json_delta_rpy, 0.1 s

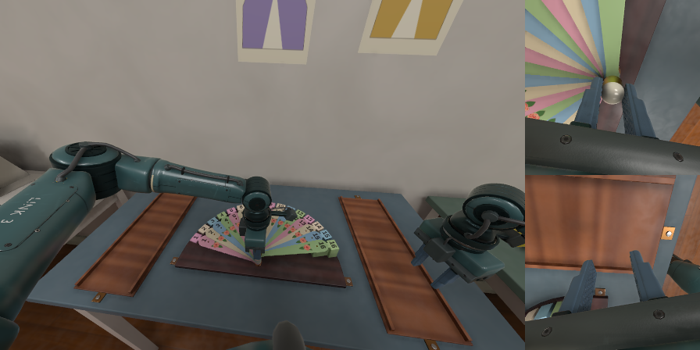R 369 -344 124, 0 0 -100, -96 -29 0, 40. L 409 57 78, 0 0 -100, -100 -3 0, 24. Base. Camera 117 10 535, 82 10 -56, 11 -99 0

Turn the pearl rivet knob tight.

{"left": {"position": {"x": -0.1, "y": -0.2, "z": -0.3}, "rotation": {"roll": 0.0, "pitch": 0.0, "yaw": -11.6}, "grip": 0.00}}
